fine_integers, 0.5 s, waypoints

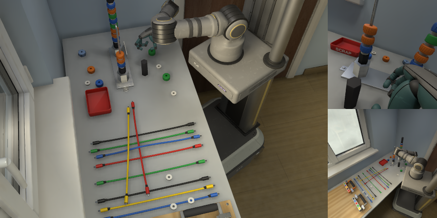R 251 -298 96, 27 34 -90, 78 -63 0, 21, tips 13 15 90, 14 62 91, 5 36 62. Base. Camera 915 683 1344, -35 -45 -82, -79 61 0
25092,-29811,9604,-26036,-12450,-5984,2129,1329,1526,9039,1368,6198,9102,532,3633,6191,0,0,0

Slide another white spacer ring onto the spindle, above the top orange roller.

20510,-26701,2764,-23188,-16302,-5417,2168,1335,1466,9110,1369,6291,9150,530,3579,6234,2,12,-1
